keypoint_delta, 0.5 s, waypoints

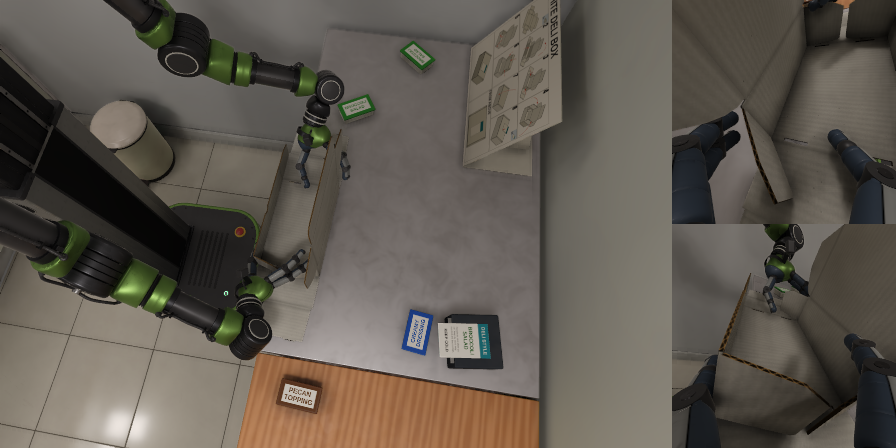R -163 1033 294, 45 21 87, 83 -45 -33, 126, tips 0 -76 145, 12 73 147, -12 90 138. L -47 1038 503, 25 55 -80, -94 35 -6, 97, tips 0 58 146, 12 -57 147, -12 -56 147. Base. Camera 1084, -2 94 34, 100 2 0

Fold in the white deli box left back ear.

R502507501491491504499507503t500502501i500500500m500486508 L485480501508492498490557539t500495500i500504500m500505500 B500500500
